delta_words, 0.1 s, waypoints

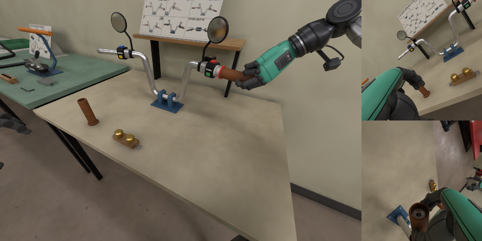R 219 169 438, -41 52 75, -57 50 -65, 31, tips 15 24 124, 23 70 125, 6 70 125, -10 43 56, -22 42 51. L -378 241 189, 12 89 45, -23 46 -86, 66, tips 15 -6 124, 23 -87 126, 7 -87 125, -10 -41 66, -22 -39 59. Base. Head -6 26. Camera 427, 2 64 77, 100 -2 0

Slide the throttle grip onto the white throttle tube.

R left 4 up 1 away 4 tipaway 0 close 14t501517496i499492498m499491497r500500500l500500500 L right 0 tipaway 0 open 1t500501500i500500500m500499500r500500500l500500500 B500500500 E501500
